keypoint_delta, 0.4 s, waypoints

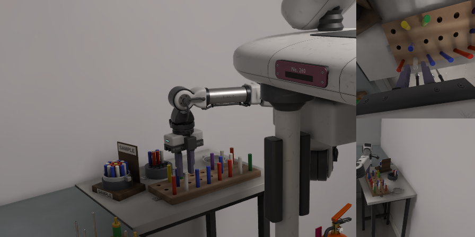R -8 491 1341, 0 100 -1, 83 1 56, 28. Camera 576, -1 24 97, 100 6 0

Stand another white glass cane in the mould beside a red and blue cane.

R500500500523500516477500484
